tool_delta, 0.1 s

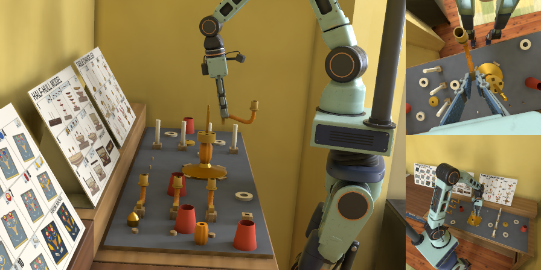R 95 403 1856, 22 98 0, 0 0 -100, 13. Base. Camera 1418, 2 26 97, 100 -6 0

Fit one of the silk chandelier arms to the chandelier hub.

R496507501500500500495 B500500500
